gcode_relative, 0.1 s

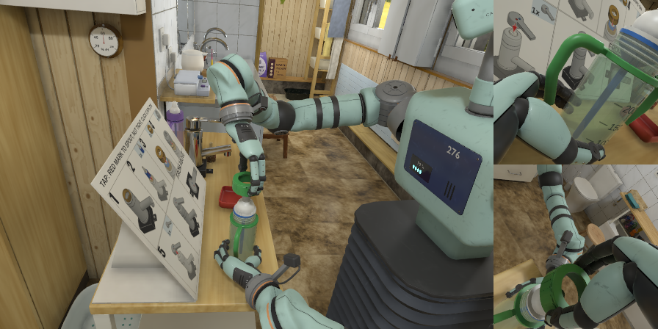R 499 -12 202, 0 1 -100, -23 97 1, 49, tips 14 8 105, 17 70 105, 3 70 105. L 503 -2 39, -28 -93 -24, -96 29 0, 51, tips 13 -9 104, 18 -73 105, 4 -73 105. Base. Camera 609 488 521, -18 -86 -48, -98 16 7

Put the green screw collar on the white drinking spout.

T1 G91 G1 X-0.1 Y-0.3 Z-7.2 A-0.2 B0.3 C0.4 S34.8
T2 G91 G1 X0.0 Y0.0 Z0.0 A0.0 B0.0 C0.0 S36.9
